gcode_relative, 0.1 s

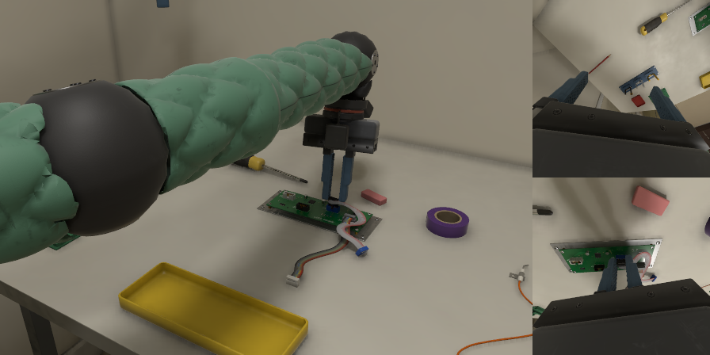R 880 313 39, -12 -23 -97, 87 -49 1, 16. L 630 626 310, 0 0 -100, 0 -100 0, 110. Camera 646 -388 431, 15 88 -45, 98 -17 -1

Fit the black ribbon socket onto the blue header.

T1 G91 G1 X0.0 Y-0.4 Z-1.2 A0.0 B0.0 C0.0 S0.0
